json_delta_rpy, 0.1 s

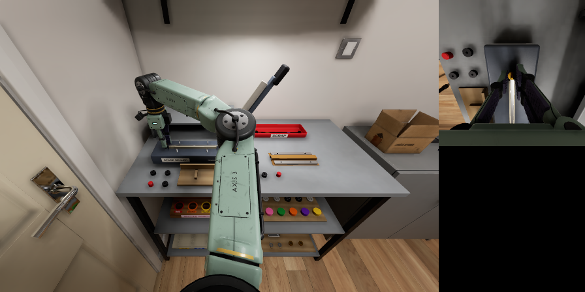R 799 244 86, 1 0 -100, 100 0 1, 14. Base. Head 0 38. Camera 242 1 509, 78 1 -62, 1 -100 0

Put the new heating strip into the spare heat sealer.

{"arm": {"rotation": {"roll": -0.1, "pitch": 0.5, "yaw": 0.0}, "grip": 0.26}}
